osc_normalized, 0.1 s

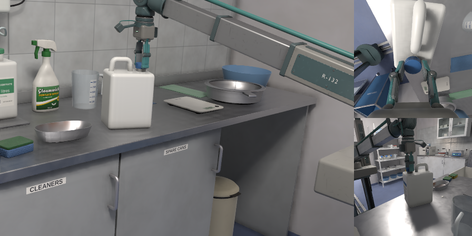R 894 115 229, 0 -1 -100, 96 -28 0, 40. Camera -310 1280 498, 63 -73 -26, -73 -67 9

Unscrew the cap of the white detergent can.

[0.001, -0.001, 0.002, -0.003, -0.002, 0.231, 0.32]
